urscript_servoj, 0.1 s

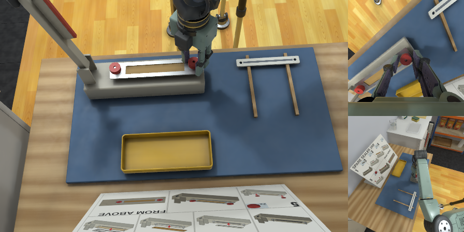R joints -31 105 76 101 72 101 151, 673 -178 908, 0 0 -100, 70 71 0, 34. Torso joints 555. Camera 1113 -260 1580, -42 2 -91, 16 98 -6
servoj([-0.5435, 1.8330, 1.3181, 1.7603, 1.2627, 1.7593, 2.6405])
rq_move(183)
set_torso([0.555])

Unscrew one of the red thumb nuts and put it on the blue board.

servoj([-0.5423, 1.8313, 1.3176, 1.7595, 1.2641, 1.7605, 2.6508])
